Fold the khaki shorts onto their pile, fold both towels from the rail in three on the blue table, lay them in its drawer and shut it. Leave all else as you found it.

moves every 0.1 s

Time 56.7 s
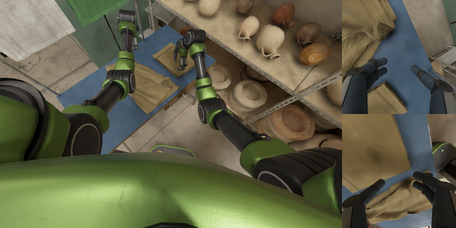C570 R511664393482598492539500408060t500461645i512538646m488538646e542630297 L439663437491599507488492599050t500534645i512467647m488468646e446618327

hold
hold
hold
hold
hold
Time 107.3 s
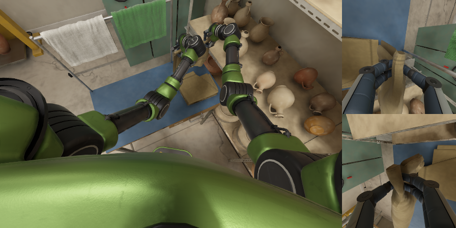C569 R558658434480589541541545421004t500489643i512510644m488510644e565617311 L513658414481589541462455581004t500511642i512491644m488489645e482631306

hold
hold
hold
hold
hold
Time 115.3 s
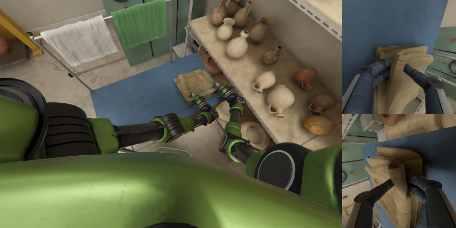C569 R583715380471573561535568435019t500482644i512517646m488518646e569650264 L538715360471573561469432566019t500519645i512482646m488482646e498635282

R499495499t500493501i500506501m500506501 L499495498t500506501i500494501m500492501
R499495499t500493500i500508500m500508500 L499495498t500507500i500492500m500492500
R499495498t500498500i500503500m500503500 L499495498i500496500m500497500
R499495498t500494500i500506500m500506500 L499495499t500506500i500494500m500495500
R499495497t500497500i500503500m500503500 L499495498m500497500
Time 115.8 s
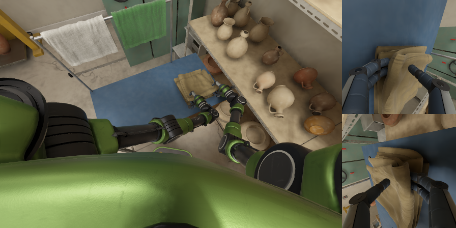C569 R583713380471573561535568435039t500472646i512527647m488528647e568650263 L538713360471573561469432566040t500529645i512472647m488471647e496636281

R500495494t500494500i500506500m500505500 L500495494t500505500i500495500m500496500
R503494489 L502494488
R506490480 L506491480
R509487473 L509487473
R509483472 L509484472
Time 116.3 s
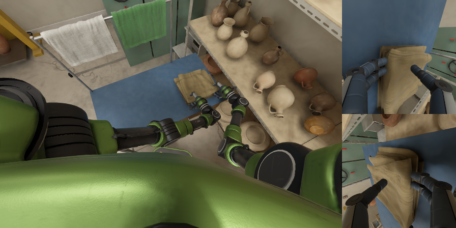C569 R584710375471573561535568435049t500466646i512533647m488532647e567651258 L540711355471573561469432566049t500534645i512468647m488468647e493639277

R507481474498500499500 L507481474499500499500
R504479480496500498500 L503479480496500498500
R501478485493500497500 L501478485493500496500
R499477490491500496500 L498477489491500496500
R497477491490500495500 L497477491490500495500
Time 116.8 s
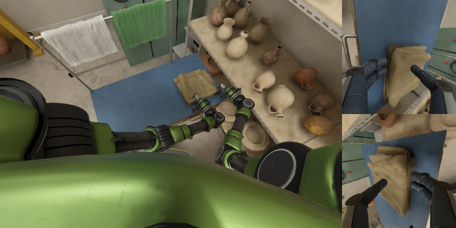C569 R586703368473577557536563432050t500466646i512533647m488532647e563653252 L542703347473578557467437570049t500534645i512467647m488467647e486644272

R496476492490500495500 L496476493490500495500
R496476493491500495500 L495476493491500495500
R495476494491500496500 L495476494491500496500
R495478495492500496500 L495478495492500496500
R495481496493500497500 L495482497493500497500
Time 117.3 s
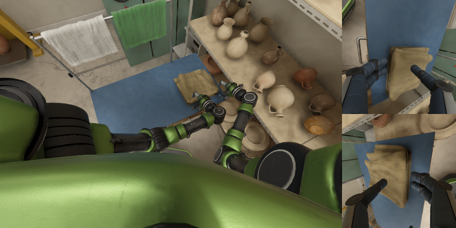C569 R585694365478586547540552424050t500466646i512533647m488533647e562654250 L541694345478586547464448578049t500534645i512467647m488467647e481647271

R496486497495500497500 L496487498495500498500
L497491498
R498495499
hold
hold
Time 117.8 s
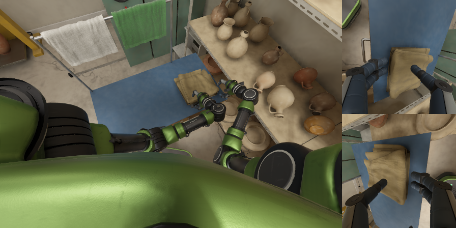C569 R585691364480588543541547422050t500466646i512533647m488533647e562654250 L540691344479588543463453580049t500534645i512467647m488467647e479648271

hold
hold
hold
R499499500 L499500500
R499500500
hold
R498500500
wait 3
R499496499499500499500 L499498501500499498500
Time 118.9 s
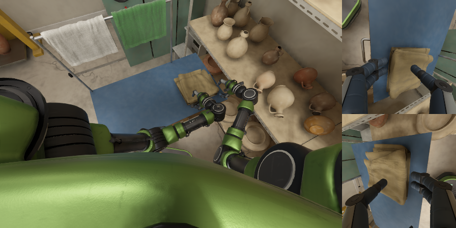C569 R584691365480588543541547422050t500466646i512533647m488533647e562654251 L540691344479588543463453580049t500534645i512467647m488467647e479647271

R500494499499500498500 L499497502501499497500
R501492499499500496500 L499495504501499496500
R501493499499500495500 L499495505502499495500
R501493499499500493500 L500495507503499493500
R502494498499499492500 L500496508503499492500
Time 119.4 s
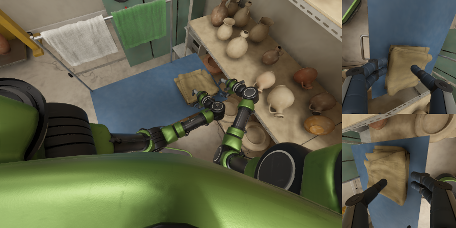C569 R585689365484590541543544421050t500466646i512533647m488533647e562654251 L540690346483588544459453578049t500534645i512467647m488467647e478648271

R503494498499499490500 L500496510504498490500
R504495498499499489500 L500496512504498489500
R504496498499499487500 L500496514505497487500
R505496498498499486500 L500496516506497485500
R506496498498498484500 L500495517506497484500
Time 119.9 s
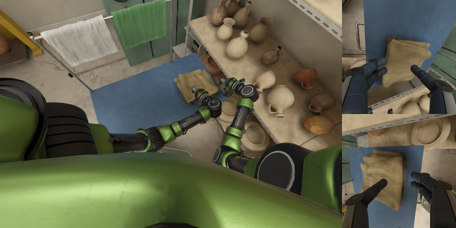C569 R587688364497592540550536421050t500466646i512533647m488533647e561654250 L541689351496587548450456575049t500534645i512467647m488467647e476649271

R507497498498498482500 L500495518507497482500
R508497498499497481500 L500495518507496481500
R508497497499497480500 L500495519507496479500
R509496497499496479500 L499494519507495478500
R509496498498495478500 L498494519507495477500
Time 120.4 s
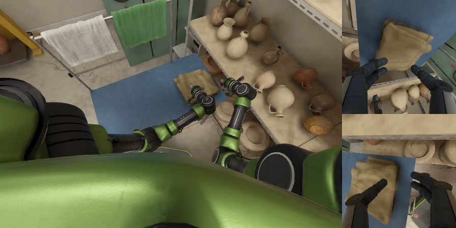C569 R591687363519591538560520423050t500466646i512533647m488533647e560654249 L542687359515582556436465568049t500534645i512467647m488467647e471650271

R509496498498495477500 L497493519507495477500
R508496498499495477500 L497493518506495477500
R508496499499494477500 L496493518506495477500
R507495499499494477500 L495493517506495477500
R507494500499493477500 L495493516506495477500
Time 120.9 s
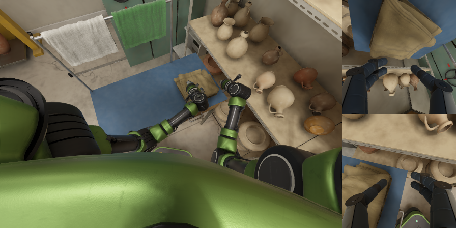C569 R595686363540583538568500427050t500466646i512533647m488533647e558654248 L542685366533571563424480562049t500534645i512467647m488467647e466652270

R506494500500493477500 L494492515506495477500
R505493501500493477500 L493492514505495477500
R503493501500492477500 L492491514505495476500
R502492502500492477500 L491491513505495476500
R501492502500491477500 L489491512505494476500
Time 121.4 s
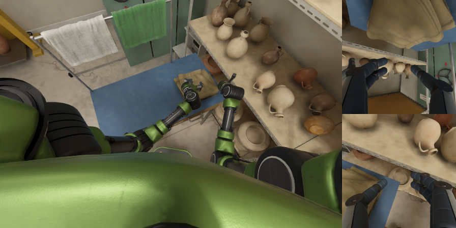C569 R598683364560568542572478434050t500466646i512533647m488533647e557654245 L541681372548553570417501556049t500534645i512467647m488467647e461653268

R500491503500491477500 L488491511504494476500
R498491503500491477500 L487491511504494476500
R496491504500491477500 L486491510504494476500
R495491504500490477500 L485491510504494476500
R493490505501490477500 L484491508503495476500
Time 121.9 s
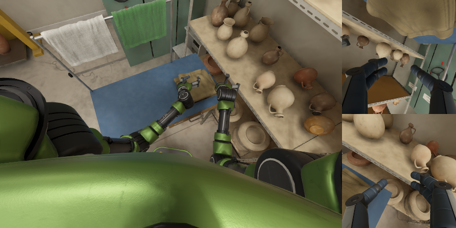C569 R598679366573545551568453444050t500466646i512533647m488533647e556655242 L536677378556530577418528549049t500534645i512467647m488467647e457654266

R491490505501489477500 L483491508503495476500
R489490505501489477500 L482491507503495476500
R487490505501489477500 L480491506503494476500
R485490506501489477500 L479492505503494475500
R483490506501488477500 L478492505502494475500
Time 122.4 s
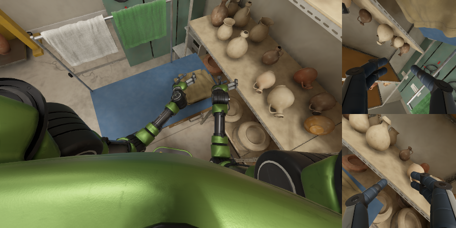C569 R595675368575522562558434452050t500466646i512533647m488533647e555655239 L529674381557509582427552545049t500534645i512467647m488467647e453654263

R481491506501488477500 L477493505502495475500
R479491505501488477500 L476493504502495475500
R477492505502488477500 L475493503502495475500
R475492505502487477500 L474494502502494475500
R473493504502487477500 L474495502501494475500
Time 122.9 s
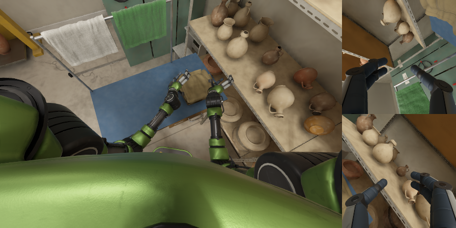C569 R587671371567498574542419460050t500466646i512533647m488533647e555655236 L520671383550489586446573541049t500534645i512467647m488467647e449655260

R471493504501487477500 L473495501501494475500
R469495503501487477500 L472496501501495475500
R467495503502487477500 L472497500501495475500
R466497501502487478500 L472497500501495476500
R467498500502487479500 L473498499500496477500
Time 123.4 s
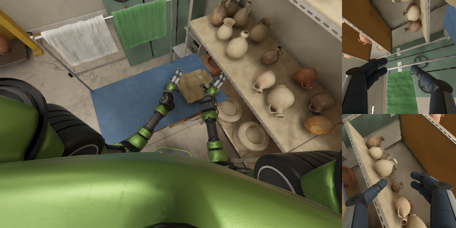C569 R574669373550479584522409464050t500466646i512533647m488533647e555655234 L509669384537473589470587539049t500534645i512467647m488467647e447655256

R468498499502488481500 L474499498500496479500
R470499499502489482500 L476499497500496480500
R472500499502490484500 L478500498500496482500
R474500499501491485500 L480500498500497484500
R476501498501492487500 L483501498500498486500
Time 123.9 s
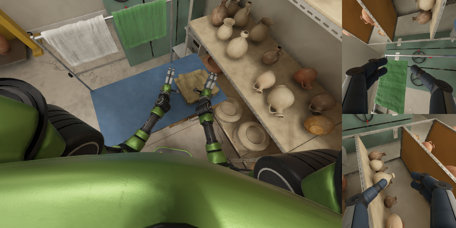C569 R562668374530467589505407464050t500466646i512533647m488533647e556655233 L500669384525465591492592537049t500534645i512467647m488467647e445655253

R478501497501493488500 L485500498500498488500
R482501497501494490500 L487500497500498489500
R485501497501495492500 L489500498500498491500
R488501498501496494500 L491500498500499493500
R491501498501497495500 L493500498500499495500
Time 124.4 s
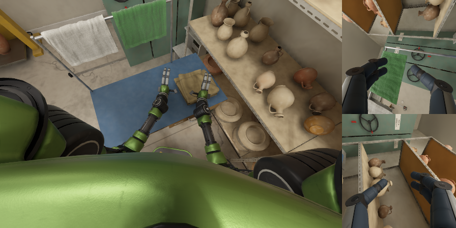C569 R555669373518463591495407463050t500466646i512533647m488533647e556655232 L494669384517463591505593537049t500534645i512467647m488467647e444655252

hold
R497499499
R499499499
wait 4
R501499499 L501499499
hold
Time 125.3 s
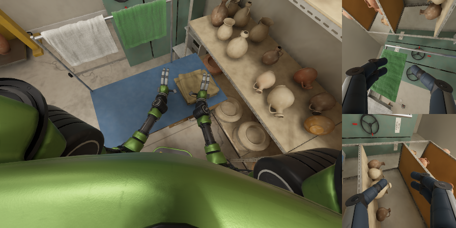C569 R554669373516462591493407463050t500466646i512533647m488533647e556655232 L493669383516462591507593537049t500534645i512467647m488467647e444655251

hold
hold
hold
B500501503
B500504512
B499509526
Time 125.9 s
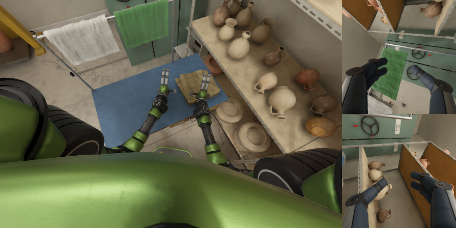C569 R553669373516462591494407463050t500466646i512533647m488533647e555655232 L493669384516462591506593537049t500534645i512467647m488467647e444655252

B498513540
R497499499 B497518553
B496521563
B496524571
B495525576
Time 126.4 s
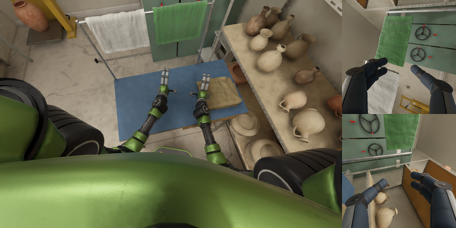C569 R554669373516462591493407463050t500466646i512533647m488533647e557655230 L494669383516462591507593537049t500534645i512467647m488467647e446655252

B495526580
B495526580
B495525577
B496523571
B496521563
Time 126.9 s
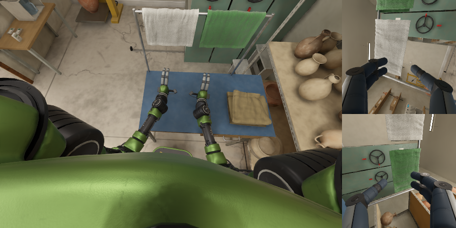C569 R554669373516462591493407463050t500466646i512533647m488533647e558655230 L494669383516462591507593537049t500534645i512467647m488467647e446655252

B497517553
B498514541
B499509528
B499504514
hold
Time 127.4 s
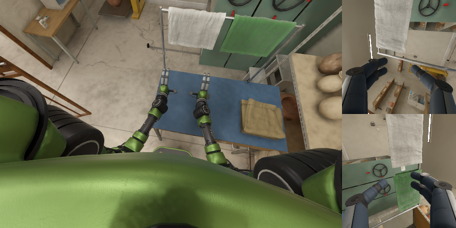C569 R554669373516462591493407463050t500466646i512533647m488533647e557655232 L494669383516462591507593537049t500534645i512467647m488467647e445655251

hold
hold
hold
hold
R499498502 L499498502
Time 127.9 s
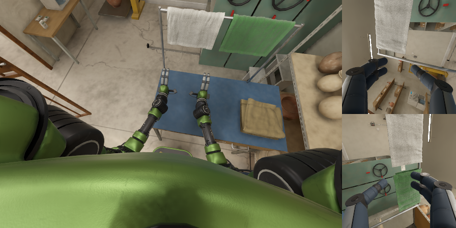C569 R554669373516462591493407463050t500466646i512533647m488533647e556655232 L494669383516462591507593537049t500534645i512467647m488467647e444655251

R500497506 L500497506
R502495513501500500500 L502495513501500500500
R503494520502500500500 L503493520502500500500
R504492527 L504491527
R505491531502500499500 L504490532502500500500
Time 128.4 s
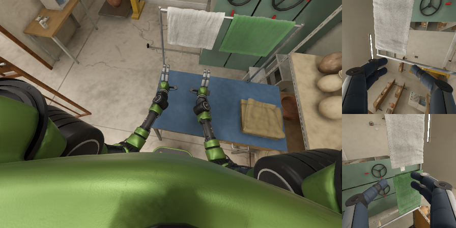C569 R555667380516461591493408461050t500466646i512533647m488533647e555655238 L494667390516461591507592538049t500534645i512467647m488467647e446655256

R505489534502500499500 L505489535503500499500
R505489534503500499500 L505489535
R504489534 L505489535503500499500
R504489534503500500500 L505488535
R505489535 L504488535503500500500
